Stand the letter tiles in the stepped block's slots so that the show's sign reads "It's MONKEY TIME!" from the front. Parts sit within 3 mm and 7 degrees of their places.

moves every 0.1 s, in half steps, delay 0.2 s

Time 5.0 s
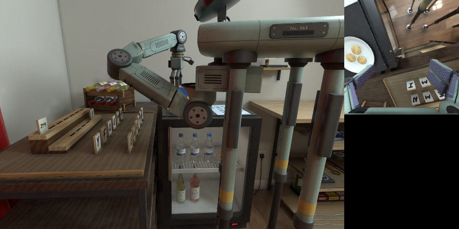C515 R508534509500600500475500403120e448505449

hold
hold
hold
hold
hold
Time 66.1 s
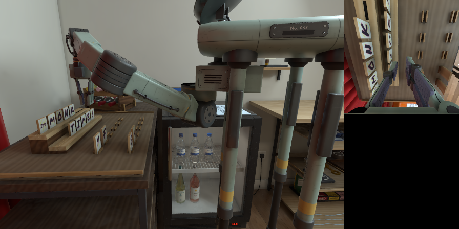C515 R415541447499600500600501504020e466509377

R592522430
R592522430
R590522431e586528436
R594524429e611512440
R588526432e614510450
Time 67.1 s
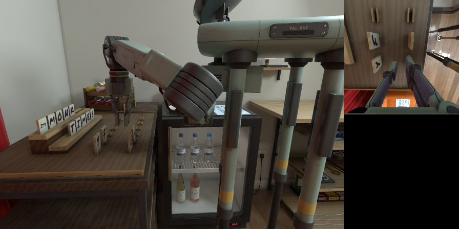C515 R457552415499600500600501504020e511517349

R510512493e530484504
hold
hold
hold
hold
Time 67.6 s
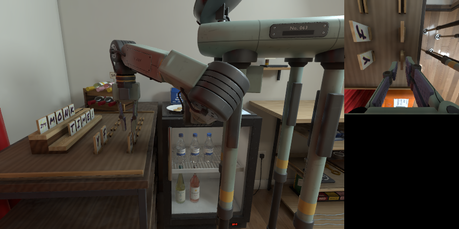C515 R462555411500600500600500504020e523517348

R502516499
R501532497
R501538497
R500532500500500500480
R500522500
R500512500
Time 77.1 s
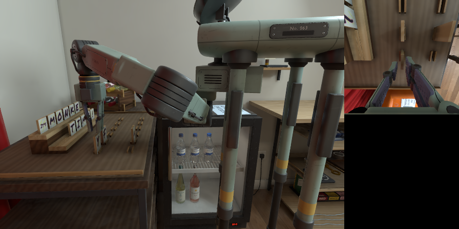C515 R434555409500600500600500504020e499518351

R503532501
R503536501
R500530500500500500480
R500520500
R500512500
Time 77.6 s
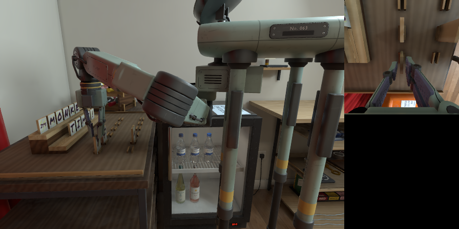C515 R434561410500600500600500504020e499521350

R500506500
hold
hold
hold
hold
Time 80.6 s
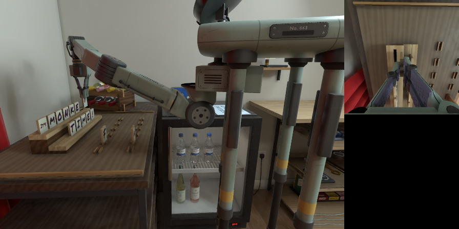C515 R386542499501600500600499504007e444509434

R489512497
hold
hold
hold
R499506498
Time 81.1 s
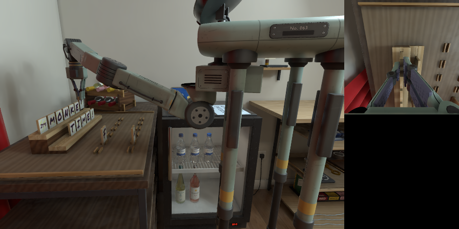C515 R382544499500600500600500504007e443512438

R499512498
R499522498
R499524498
R500522500
R500516500
hold
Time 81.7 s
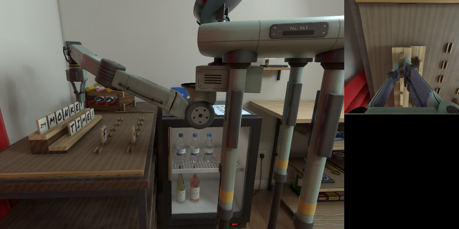C515 R381549498500600500600500504007e442513436

hold
R499504498499500498513
hold
R500502500
hold
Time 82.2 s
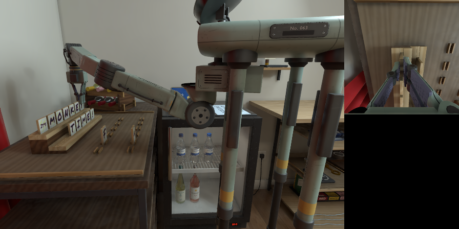C515 R382550498500600500600500504008e442514436

hold
hold
hold
hold
hold
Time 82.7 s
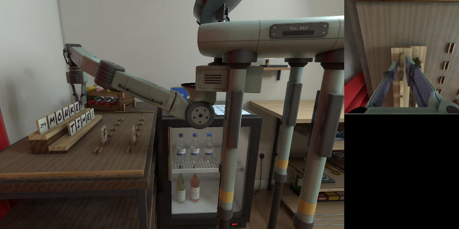C515 R382550498501600500600499504020e442514436

hold
hold
R500476500
R504454500
R533442498
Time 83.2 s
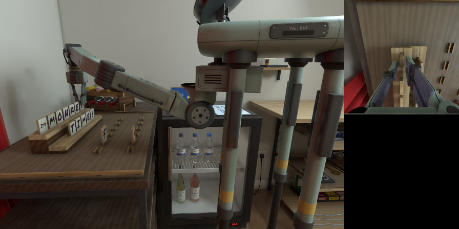C515 R382550498501600500600499504020e442514436

R567448493500500500540
R594456488500500500540
R606462486500500500540
R611468486500500500540
R613470487499500498536
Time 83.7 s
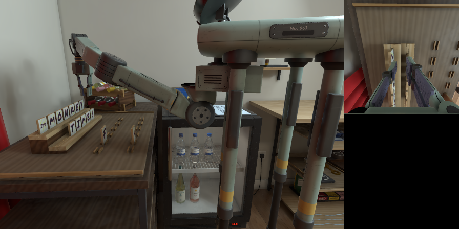C515 R393538497500600500600500504026e445507429

R605476489e515492451
R590482490e505504463
R555490493
hold
hold
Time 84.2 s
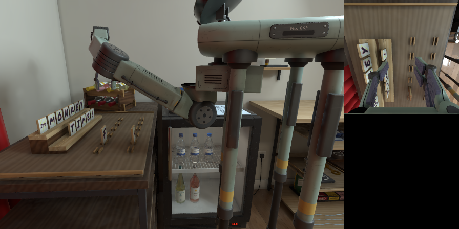C515 R419531494499600500600501504069e450502415

hold
hold
hold
hold
hold
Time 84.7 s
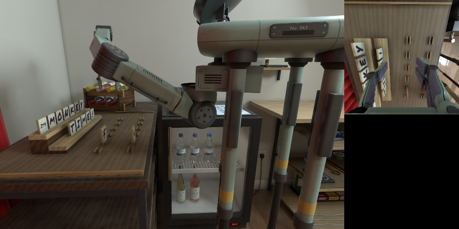C515 R422531494500600499600500504069e450502414

hold
hold
hold
hold
hold
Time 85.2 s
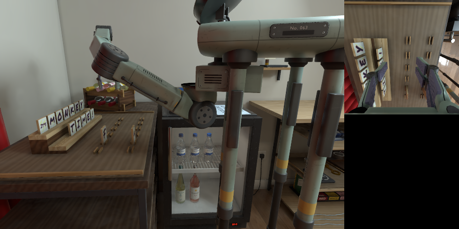C515 R422531494500600499600500504069e450502414

hold
hold
hold
hold
hold
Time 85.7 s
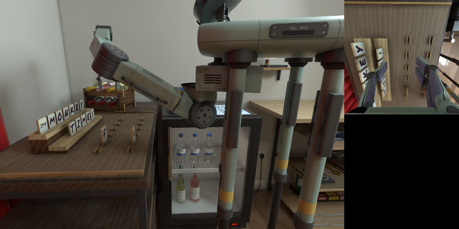C515 R422531494500600499600500504069e450502414

done
